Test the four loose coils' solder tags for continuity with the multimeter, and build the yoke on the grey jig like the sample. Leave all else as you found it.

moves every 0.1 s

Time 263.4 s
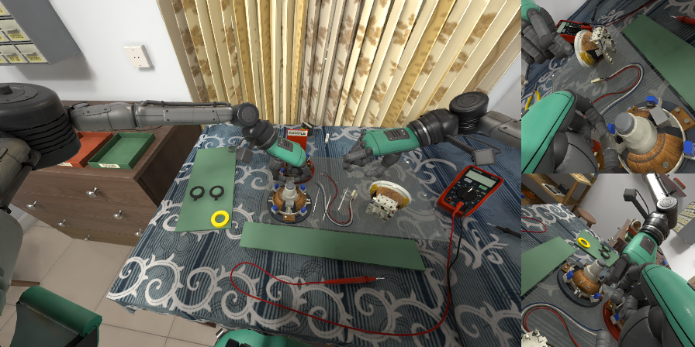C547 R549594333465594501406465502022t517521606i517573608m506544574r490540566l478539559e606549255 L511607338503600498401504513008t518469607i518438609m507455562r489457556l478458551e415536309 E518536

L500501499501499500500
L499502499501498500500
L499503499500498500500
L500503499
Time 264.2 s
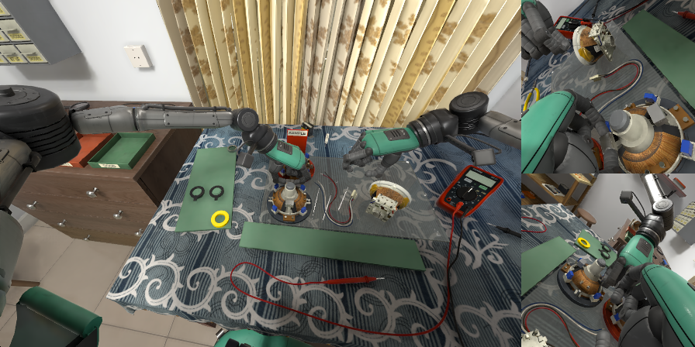C547 R549594333465594501406465502022t517521606i517573608m506544574r490540566l478539559e606549255 L511609338503600498401504511008t518469607i518438609m507455562r489457556l478458551e414537309 E518536

hold
L500501499t500489494i503513493m500500501r500500501
L500502499t501481489i504520487m500501502
L500503500t502475484i505525481m500501501
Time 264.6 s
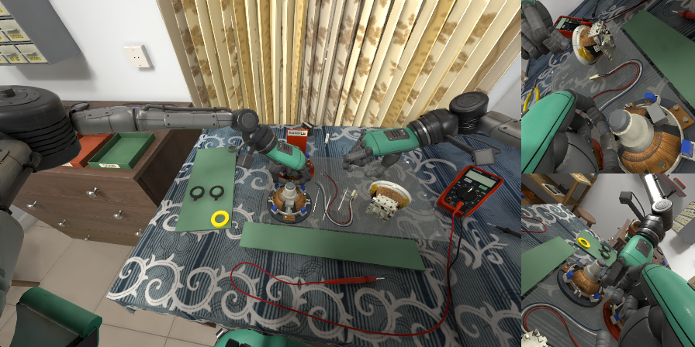C547 R549594333465594501406465502022t517521606i517573608m506544574r490540566l478539559e606549255 L511610338503600498401504511007t517469606i519438609m507455564r490457557l478458551e414537309 E518536

L500503500t503475484
L500505500t503474483i505527480r500500499
L499506500i505527481m500499499
L499508500
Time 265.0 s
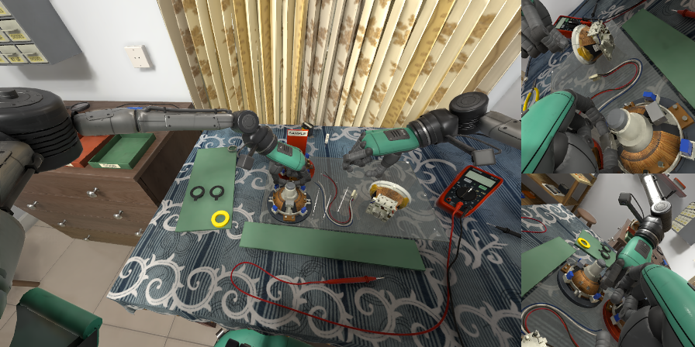C547 R549594333465594501406465502022t517521606i517573608m506544574r490540566l478539559e606549255 L511610338504600499401504511007t517469607i518438609m507455563r490457556l478458551e415538309 E518536

L500511500
L500513500
L500514500
hold
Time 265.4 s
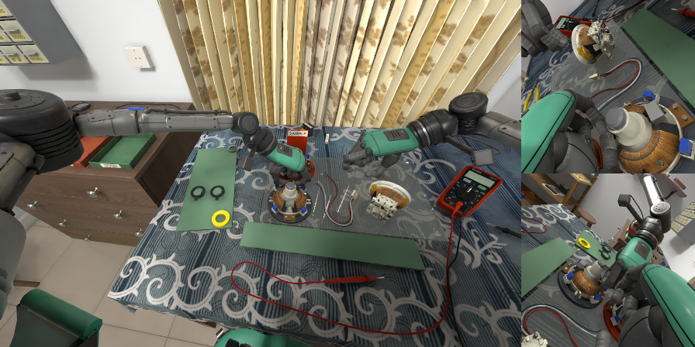C547 R549594333465594501406465502022t517521606i517573608m506544574r490540566l478539559e606549256 L511611338504600499401504511008t517469606i518437608m507455563r490457556l478458551e415539310 E518536

hold
L500509500
L500504499
L500499500
L500495500
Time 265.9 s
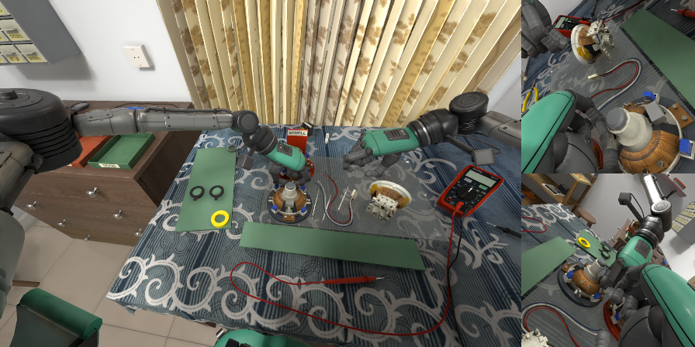C547 R549594332465594500406465502022t517521606i517573608m506544574r490540566l478539559e605549255 L511610337503600498401503511007t517469607i518438609m507455563r490457556l478458551e414538308 E518536

L500495500
Le500494500
hold
L500498500
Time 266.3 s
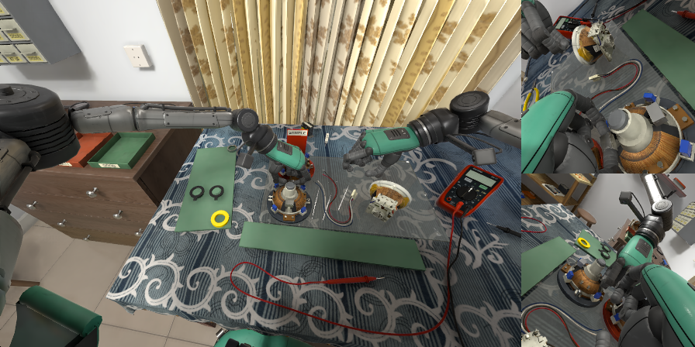C547 R549593332465594501406465502022t517521606i517573608m506544574r490540566l478539559e606549255 L511609337503600498401504511007t517468607i518438609m507455563r490457556l478458551e414537309 E518536

hold
L500499500t503477485i505525482
L500501500t503479487i505523484
L500502500t501489494i502513493
Lt500499500i500501500
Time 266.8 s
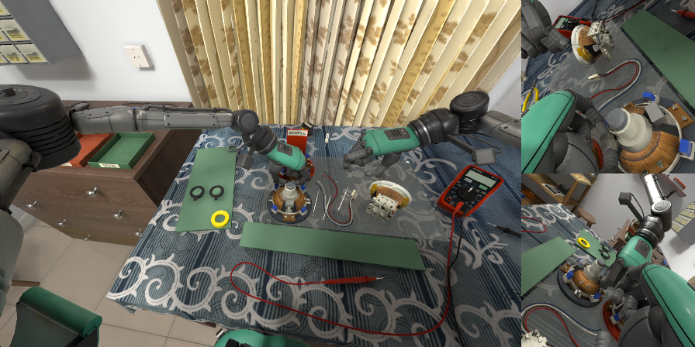C547 R549593332465594501406465502022t517521606i517573608m506544574r490540566l478539559e606549255 L511610337503600498401504511007t517469607i518438609m507455563r490457556l478458551e415537309 E518536

Lt500501500i500499500
Lt500502500i500498500
Lt500502500i500498500
Lt500503500i500497500
Lt500506500i500494499m500501504r500500503l500501501
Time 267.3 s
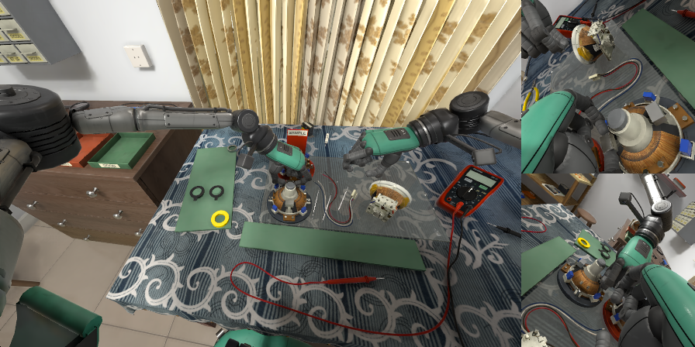C547 R549593332465594501406465502022t517521606i517573608m506544574r490540566l478539559e606549255 L511610337503600498401504511013t517472608i518434609m507455563r490457556l478458551e414537309 E518536

Lt500503499i499496499m500502507r500501504l501502505
Li499498499m500502507r500502507l500501504
Lm500500506
L500498500i500500499m499500504r500499503l500500502
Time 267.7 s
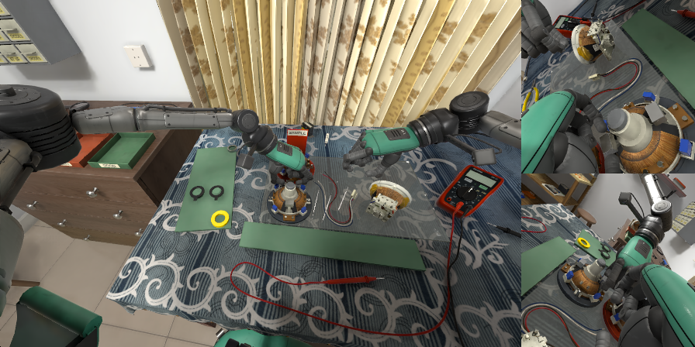C547 R549593332465594501406465502022t517521606i517573608m506544574r490540566l478539559e606549255 L511610337503600498401504511016t517475607i517431608m507456572r490459563l478460556e415537309 E518536

L500494500m499500503r500500502
L500488500m500500502r500500502
L500485499r500501502l501500502
L500484499
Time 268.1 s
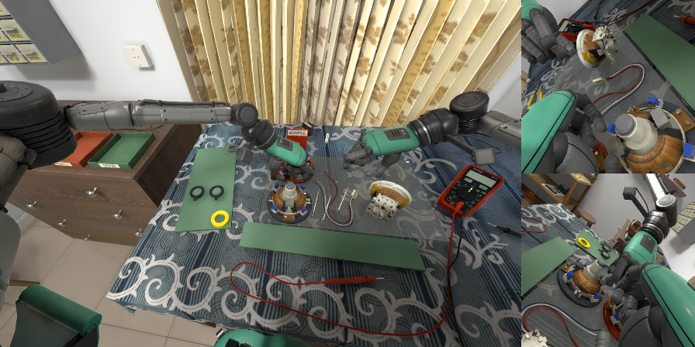C547 R549593332465594501406465502022t517521606i517573608m506544574r490540566l478539559e606549255 L511606337503600498401504511016t517475607i517431608m506457574r490459565l478460558e414536308 E518536

L500486499
L500489500l500500501
Ll500501501
hold
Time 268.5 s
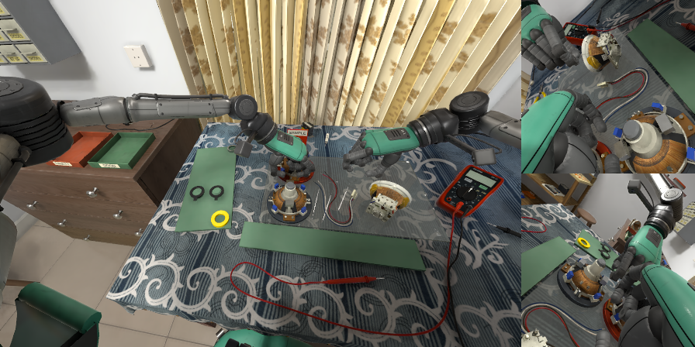C547 R549593332465594501406465502022t517521606i517573608m506544574r490540566l478539559e606549255 L511602337503600498401504511016t517475607i517431608m506456574r490460566l478461559e413534308 E518536

hold
L493495497499499500500t500503500i500497500
L485489494498497500500t498509500i499492500
L472482489497495501500t497513506i498487506
L462481485495494501500t498510506e466491479
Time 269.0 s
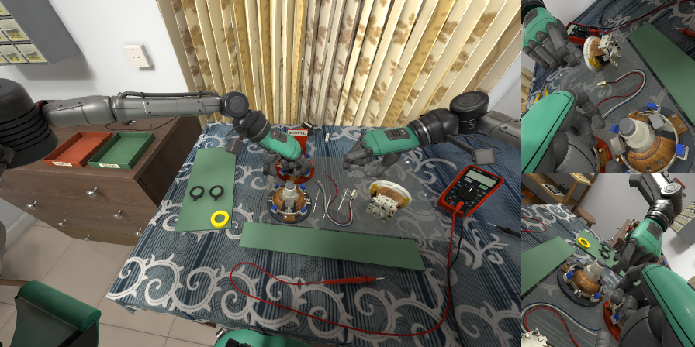C547 R549594332465593500407465502022t517521606i517573608m506544574r490540566l478539559e605549255 L505599335503600496400503507028t515483608i516423610m506456574r490460566l478461559e407533305 E518536

L454486481494494501500e460494472
L449495479494494502500
L448505478494493502500
L448513479494493502500
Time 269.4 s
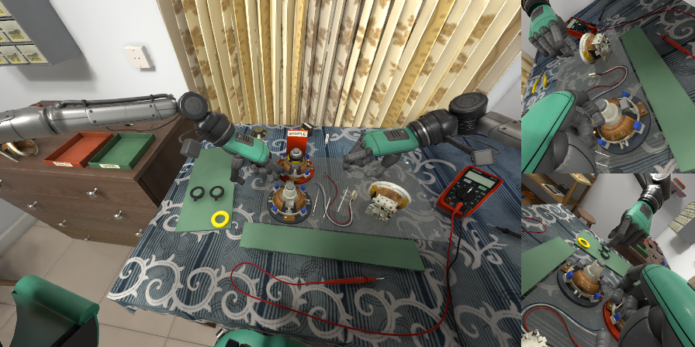C547 R549594333465594501407465502022t517521606i517573608m506544574r490540566l478539559e605549255 L487596327502599489400502498037t515488613i515418614m506456574r490460566l478461559e391533292 E518536

L451520480493493501500
L454526481493493501500
L461531483494494501500
L469532487495495501500
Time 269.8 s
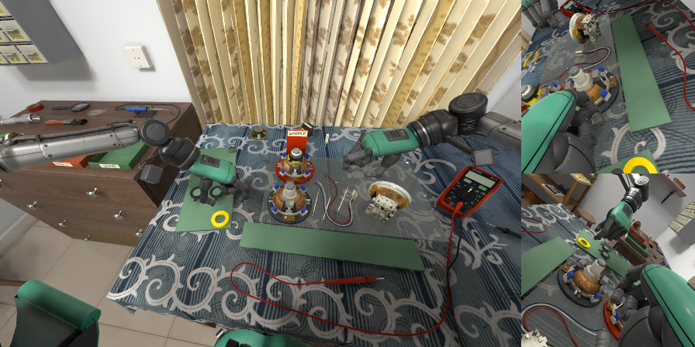C547 R549594333465594501407465502022t517521606i517573608m506544574r490540566l478539559e606549255 L469605319503598481401501488036t515488613i515418614m506456574r490460566l478461559e380537278 E518536

L480527492497497501500
L489521496498498501500
L496511499
hold
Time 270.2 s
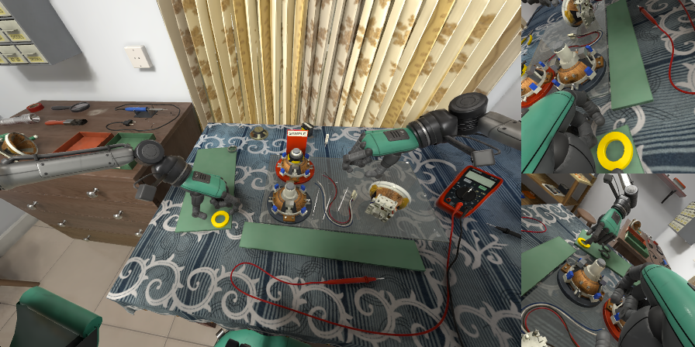C547 R549594333465594501406465502022t517521606i517573608m506544574r490540566l478539559e605549255 L463614317503598478401500485036t515488613i515418614m506456574r490460566l478461559e379539275 E518536

hold
hold
L501506500
L501512501
L500515500
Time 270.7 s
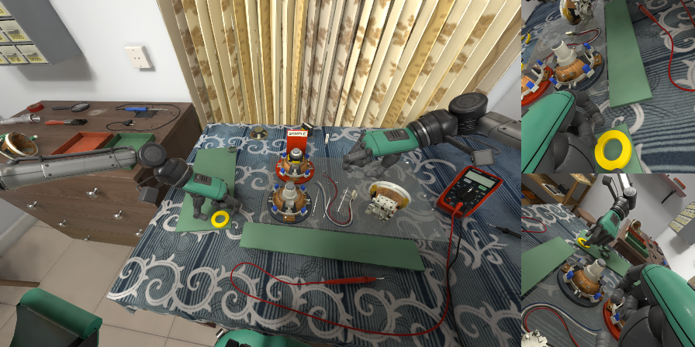C547 R549594333465594501406465502022t517521606i517573608m506544574r490540566l478539559e605549255 L463616317503598478401499485036t515488613i515418614m506456574r490460566l478461559e379539276 E518536

L500512500t501497496i501503496
L500509499t501495494i501505494
L501505500i501505495
L500504500t501496498i501504498
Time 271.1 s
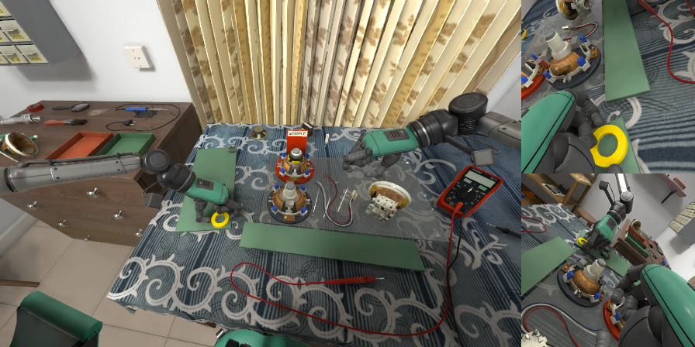C547 R549594333465594501406465502022t517521606i517573608m506544574r490540566l478539559e605549255 L463620317503598478401499485030t516484607i516422608m506456574r490460566l478461559e380540277 E518536

L500503499t501495499i500504500
Lt500498500i500502500
Lt500496500i500504499m500500498r500500498l501500499
Lt500494499i501506498m500500497r500500497l501500497
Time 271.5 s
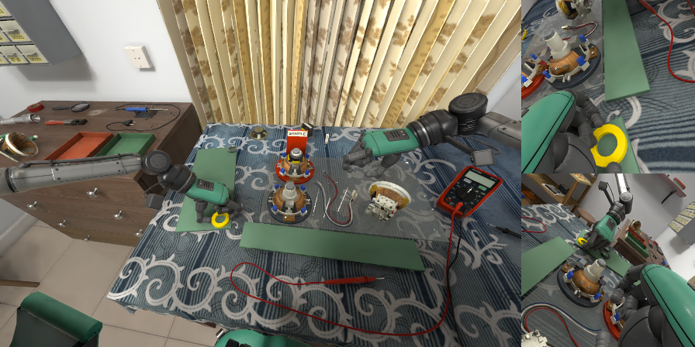C547 R549594333465594501406465502022t517521606i517573608m506544574r490540566l478539559e605549255 L463621317503598478401500485028t516483607i516424608m506456573r490460565l479461559e380540277 E518536

Lm500500497
Lt500493499i501507498m500500497r500500497l501500497
Lm500500497r500500497
L500499500m500500497l501499498
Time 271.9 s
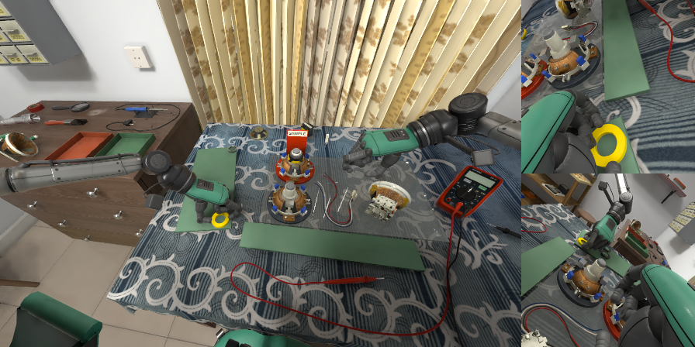C547 R549594333465594501406465502022t517521606i517573608m506544574r490540566l478539559e605549255 L463621317503598478401499485027t516482606i516424607m506456569r490460561l479461555e380540277 E518536

L500496500m500500497r500500497l500500498
L500490500
L500486499m500500497r500499497l500500498
L500485499
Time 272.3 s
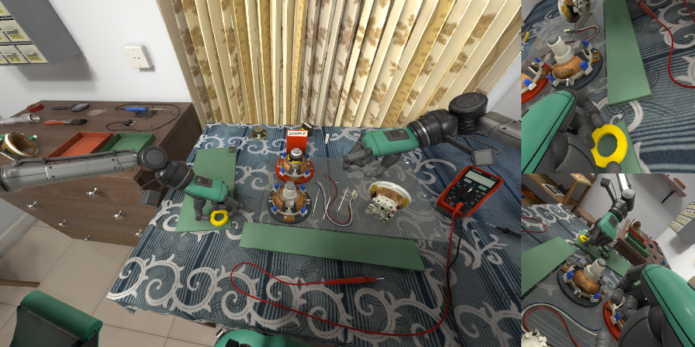C547 R549594333465594501406465502022t517521606i517573608m506544574r490540566l478539559e605549255 L463617316503598478401500485027t516482607i516425607m506456566r490459558l479461553e379539276 E518536

L500487499m500500497l500499499
L500492500
Lm500499498r500499499l500499499
hold
hold
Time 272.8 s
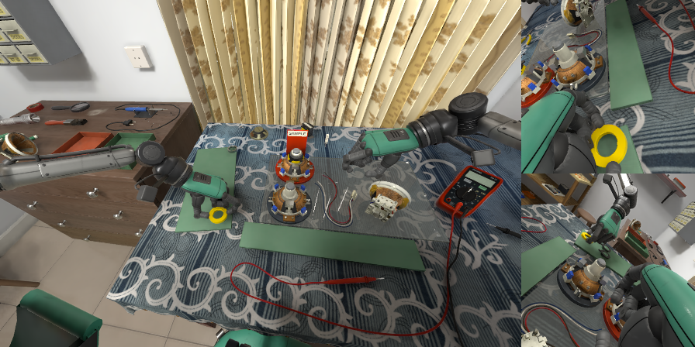C547 R549594333465594501406465502022t517521606i517573608m506544574r490540566l478539559e605549255 L463614316503598478401500485027t516482607i516425607m506455563r490458557l478459551e379539275 E518536

L507493501500498500500r499499499l500499499
L515485504500496500500
L527474507499492501500
L535468509499489501500e510490519
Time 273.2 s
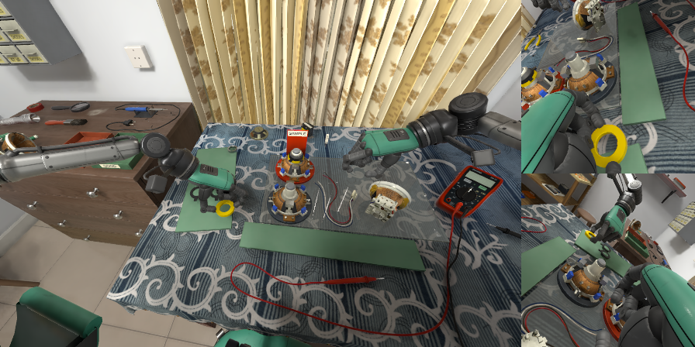C547 R549594333465594501406465502022t517521606i517573608m506544574r490540566l478539559e606549255 L469609318504597478402499480027t516482607i516425607m506455563r490458556l478458551e380538277 E518536

L544467510499487501500e517489526
L549469512500487501500e523486532
L553475512499487501500
L554479513499486501500
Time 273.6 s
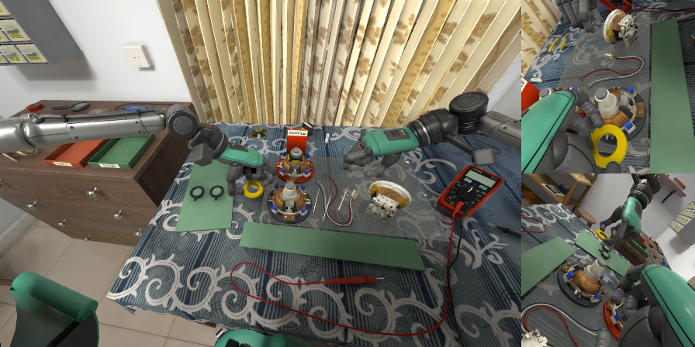C547 R549594332465594501406465502022t517521606i517573608m506544574r490540566l478539559e606549255 L490596323505597477408496461027t516482607i516425607m506455563r490458556l478458551e389533289 E518536

L555488513499486501500
L552496512499487500500
L540505509499490500500e533492524
L525510506499493500500e523495515
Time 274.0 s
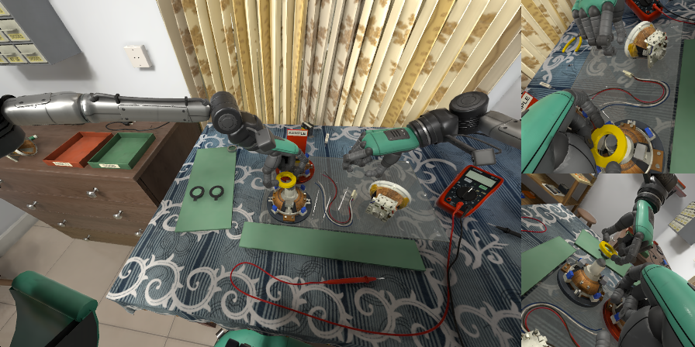C547 R549594333465594501406465502022t517521606i517573608m506544574r490540566l478539559e605549255 L508596328507597476415494447027t516482607i516425607m506455563r490458556l478458551e403528302 E518536

L511511503
L503509500
hold
L499501500
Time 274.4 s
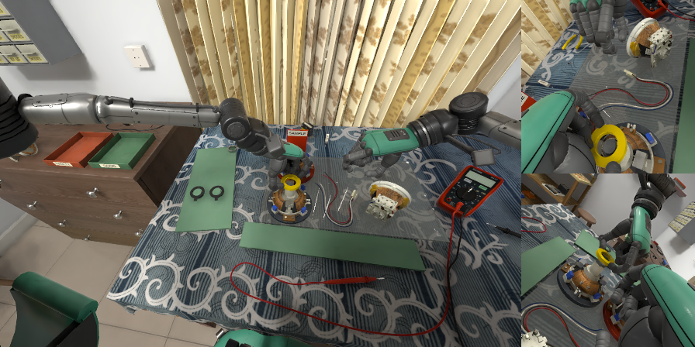C547 R549594333465594501406465502022t517521606i517573608m506544574r490540566l478539559e606549255 L510598328508597476416494446027t516482607i516425607m506455563r490458556l478458551e407528304 E518536

hold
hold
L500502501
L500505501
L500507501
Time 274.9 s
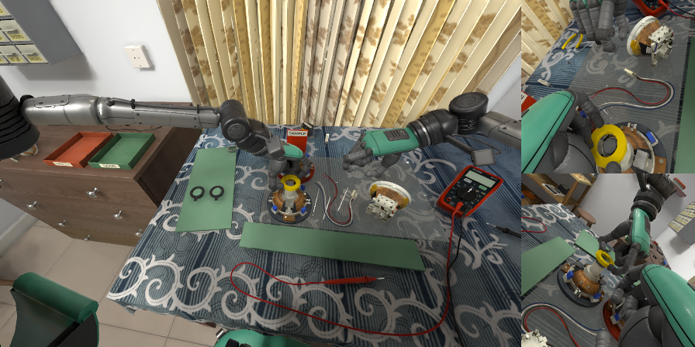C547 R549594333465594501406465502022t517521606i517573608m506544574r490540566l478539559e605549255 L510600329508597476416494446027t516482607i516425607m506455563r490458556l478458551e407529305 E518536

L500507500
L500506500
L500505499
L500504499
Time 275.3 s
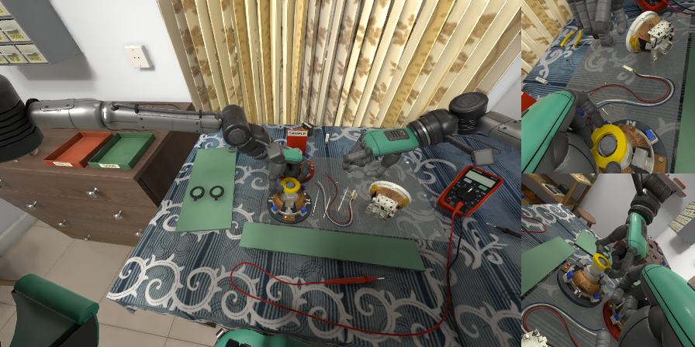C547 R549594333465594501406465502022t517521606i517573608m506544574r490540566l478539559e605549255 L510602329508597476416494446027t516482607i516425607m506455563r490458556l478458551e408530305 E518536

L500504499
hold
hold
hold
L500503500
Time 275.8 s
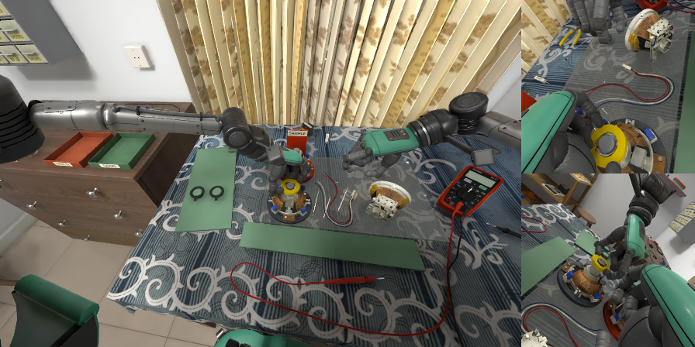C547 R549594333465594501406465502022t517521606i517573608m506544574r490540566l478539559e605549255 L510603328508597476416494446027t516482607i516425607m506455563r490458556l478458551e408530305 E518536

L500506500
L500509500
L500509500
L500509500
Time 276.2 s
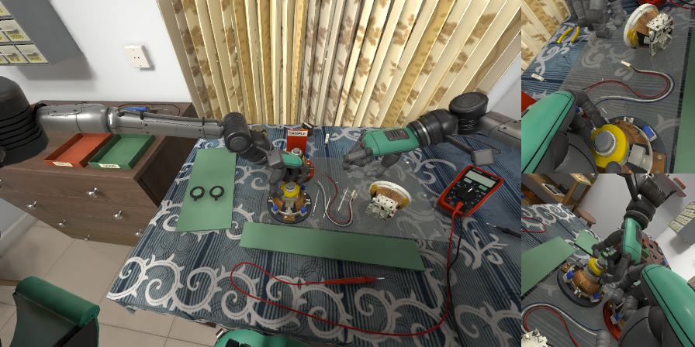C547 R549594333465594501406465502022t517521606i517573608m506544574r490540566l478539559e605549255 L510606329508597476416494446027t516482607i516425607m506455563r490458556l478458551e408532305 E518536

L500508500
hold
hold
hold
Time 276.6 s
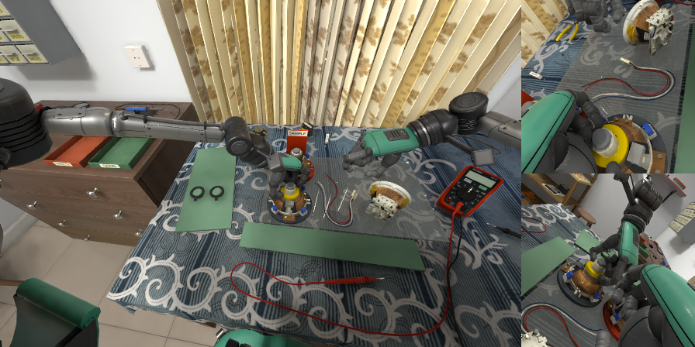C547 R549594333465594501406465502022t517521606i517573608m506544574r490540566l478539559e606549255 L510608329508597476416494446027t516482607i516425607m506455562r490458556l478458551e409532306 E518536

Lt500496499i500503500
Lt501500500i500501500
Lt500501500i500499500
Lt499502501i500498500
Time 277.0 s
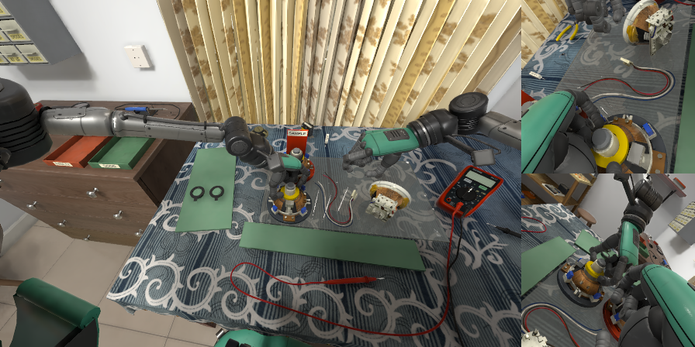C547 R549594333465594501406465502022t517521606i517573608m506544574r490540566l478539559e606549255 L510608329508597476416494446028t516483607i516424607m506455562r490458556l478458551e409532306 E518536

Lt499503501i500498500
hold
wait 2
L500499499t499503503i499497504
L500497499
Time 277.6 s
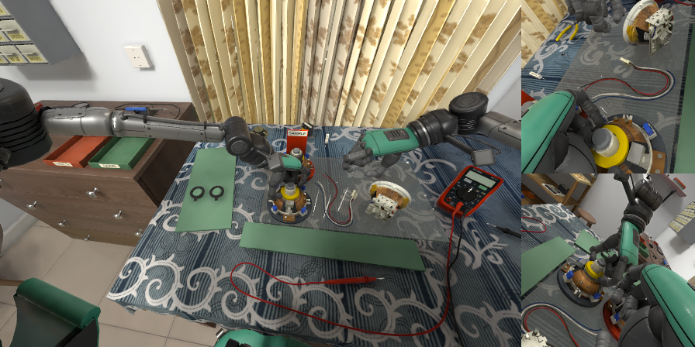C547 R549594333465594501406465502022t517521606i517573608m506544574r490540566l478539559e605549255 L510608329508597476416494446034t515487610i516420610m506455562r490458556l478458551e409532306 E518536

L500494499
L500492500501500500500
L500487500
L500481500m500501505r500502503l500501501e498490498
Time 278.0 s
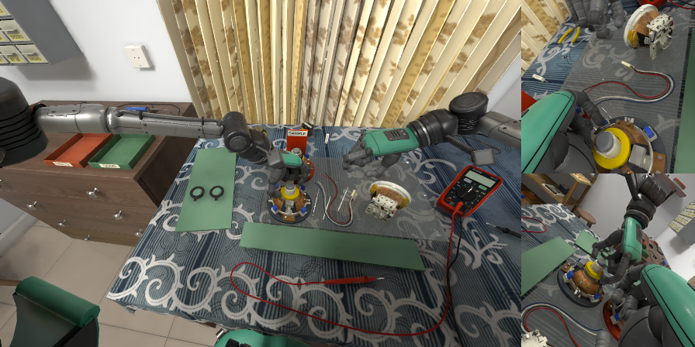C547 R549594333465594501406465502022t517521606i517573608m506544574r490540566l478539559e605549255 L510604329508597477416494446036t514488611i515419611m506455563r490458556l478458551e408532305 E518536

L500478500t501499500m500502507r500502506l501502505
L500479500m500501508r500502506l500501504
L500485500m500500506r500500503l500500504
Lm500499504r500500502l501501504
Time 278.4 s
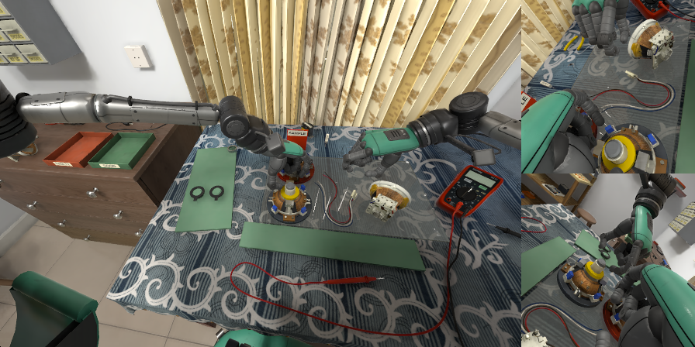C547 R549594333465594501406465502022t517521606i517573608m506544574r490540566l478539559e606549255 L510597329508597477416494446035t515488611i515419611m506457572r490460562l478460556e407528304 E518536

Li500499501m500500503r500500502l501501504
hold
Lr500500502
Lr500500502
Lt500502503i500497504m499500504
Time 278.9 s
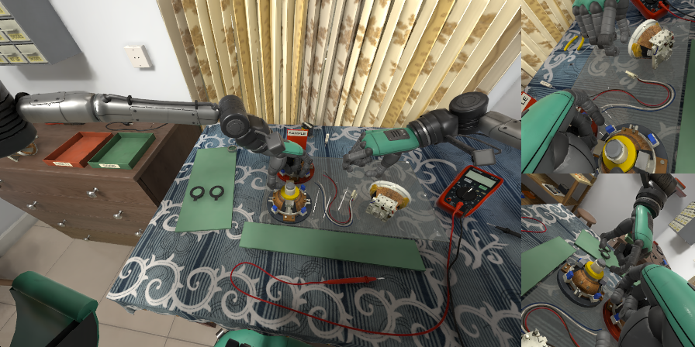C547 R549594333465594501406465502022t517521606i517573608m506544574r490540566l478539559e606549255 L510597329508597477416494446035t515488611i515418612m506457574r490460565l479461559e407528304 E518536

Lt502509509i502489510m499495522
Lt502516512i505482512m499478542
L500499500t498520508i507485507m500445543
Lt499514503i506490501m499448526
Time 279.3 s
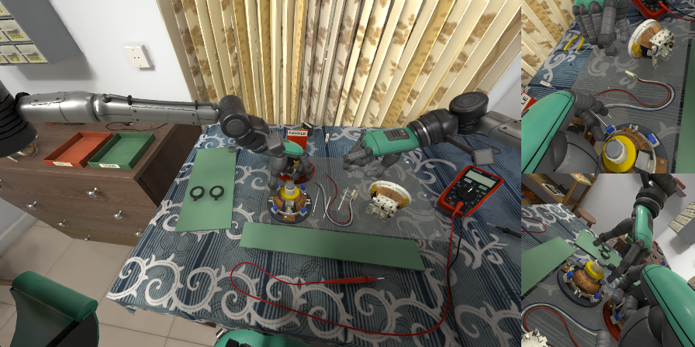C547 R549594333465594501406465502022t517521606i517573608m506544574r490540566l478539559e606549255 L510597329508597477416494446083t515507624i521398625m505420624r490460566l479461559e407528304 E518536

Lt499508500i504495499m502461507
hold
Lm501493500
L499500500t500497501i500507502m500503500
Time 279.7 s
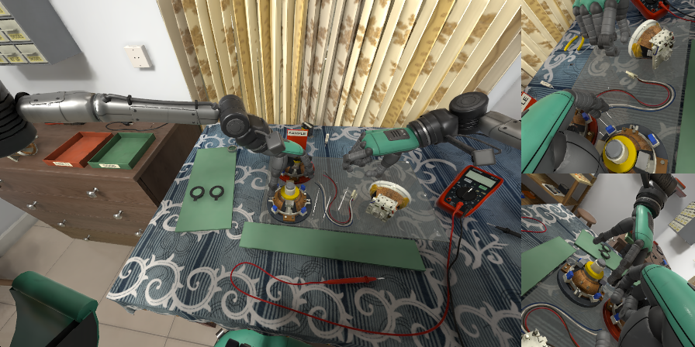C547 R549594333465594501406465502022t517521606i517573608m506544574r490540566l478539559e606549255 L510597329508597477416494446096t515512623i524395624m506394625r490460566l479461559e407528304 E518536

L492499501501499500500t500492501i500513501m500510500
L483498503502497501500t500487501i500515501m500511500
L470497505503495501500t500487500i500511500m500512500
L459497507505494502500t500489500i500511500m500512500
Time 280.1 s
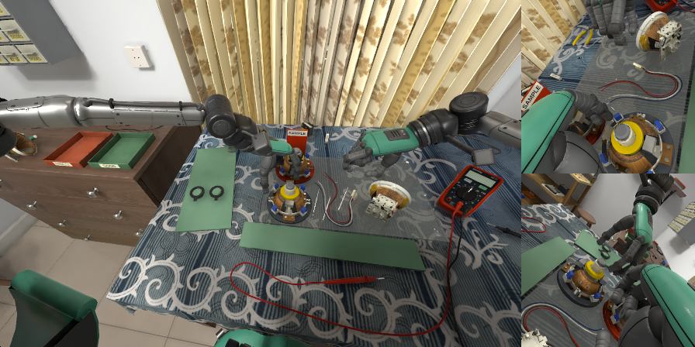C547 R549594333465593501407465502022t517521606i517573608m506544574r490540566l478539559e605549255 L502596330508598480419495442072t515497624i524412625m506409625r490460566l479461559e402528301 E518536

L451500509505493503500t500489500i500505500m500512500e464503471
L449503509506492504500t500493500i500504500m500505500
L449506510506492503500t500495500i500502500m500504500
L448509509506492504500t500497500i500503500
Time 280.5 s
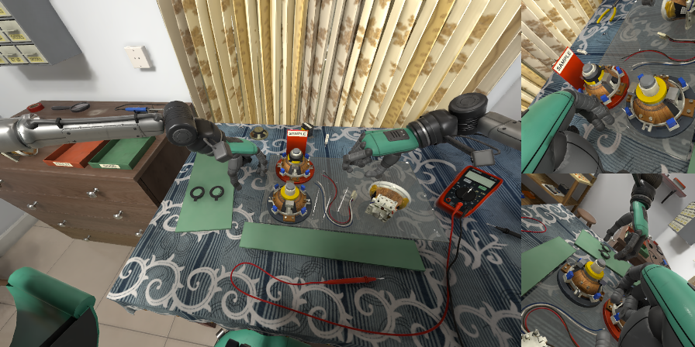C547 R549594333465594501407465502022t517521606i517573608m506544574r490540566l478539559e605549255 L482598334506599489426497433056t515489624i524418625m506418626r490460566l479461559e388531289 E518536

L448512510505492504500t500488499i500507500m500507499r500500498l500500498
L450514509505492504500t500497500i500502500m500502500r501500500l501500500
L455516509505492504500t500503500i500499500m500499500r500500501l500500501
L463516507504493503500i500497500
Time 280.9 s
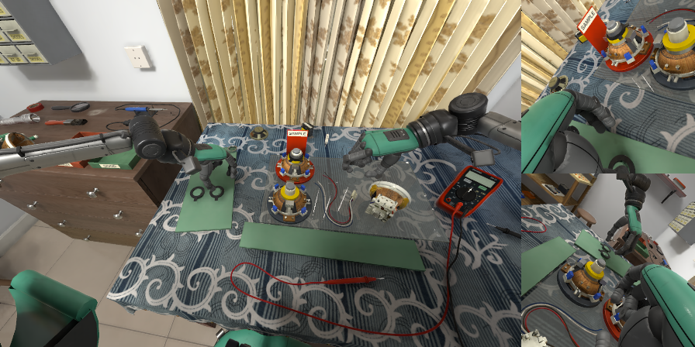C547 R549594333465594501407465502022t517521606i517573608m506544574r490540566l478539559e606549255 L463604338502600497434499425051t515486624i524420626m506420625r490460566l479461559e379537275 E518536

L476516504503496502500
L487515502
L496510501501499501500
hold
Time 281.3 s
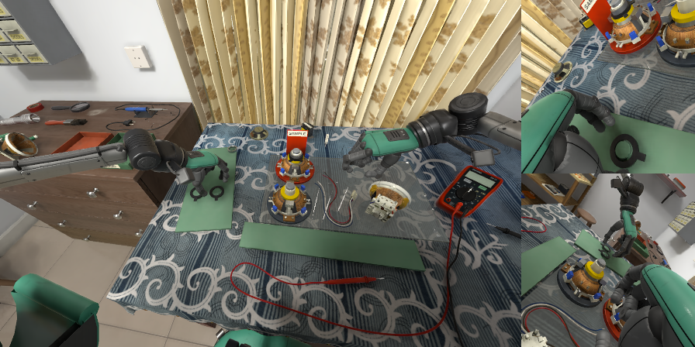C547 R549594333465594501406465502022t517521606i517573608m506544574r490540566l478539559e605549255 L458609339501600499436500423054t515488624i524419626m506419625r490460566l478461560e377538271 E518536

hold
hold
hold
L500505500
L500510499
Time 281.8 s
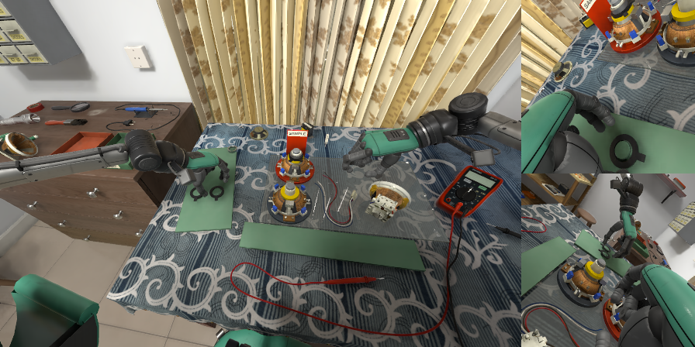C547 R549594333465594501406465502022t517521606i517573608m506544574r490540566l478539559e605549255 L458609339500600499436500423054t515488624i524419626m506419625r490460566l478461560e377538272 E518536

L500513499
L500512500
L500511500
L500509500
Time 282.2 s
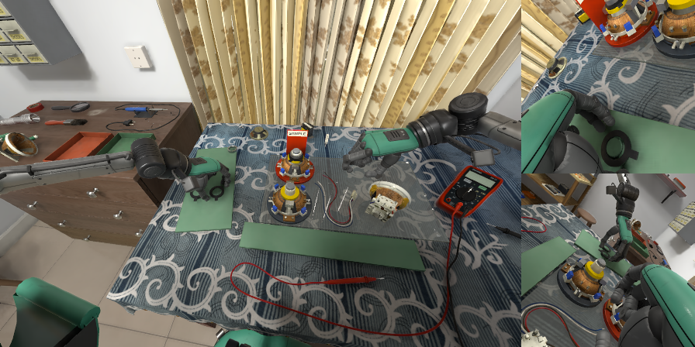C547 R549594333465594501406465502022t517521606i517573608m506544574r490540566l478539559e605549255 L458615339500600499436499423054t515488624i524419626m506419625r490460566l478461560e378538273 E518536

L500505499
hold
hold
Lt500496500i500503500m500503500
Lt500490500i500508500m500508500
